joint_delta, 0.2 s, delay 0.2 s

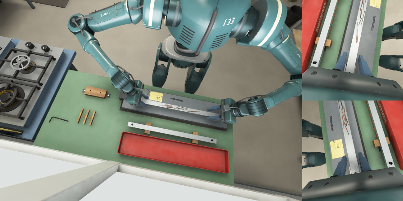R joints 46 70 -63 124 -90 62 -43, 349 -189 91, 1 50 -87, 100 -2 0, 36. L joints 46 63 -62 124 -94 66 -39, 353 155 91, 0 -50 -87, -100 1 0, 36. Torso joints 426. Base. Camera 599 -155 770, -36 -1 -93, -17 98 6

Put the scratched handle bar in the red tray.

R497494497499491497505500 L496495497498492496502500 B500500500
